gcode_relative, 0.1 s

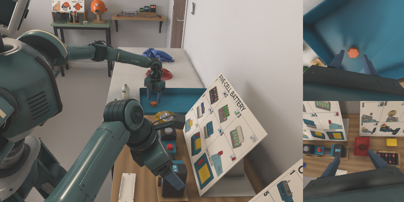R 473 -200 1077, 52 13 -84, 26 -97 0, 88. L 485 532 844, 0 -1 -100, 78 -63 1, 55. Base. Camera 390 -604 1511, 6 86 -51, 100 -5 4

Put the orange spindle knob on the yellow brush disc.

T2 G91 G1 X0.0 Y0.3 Z-6.3
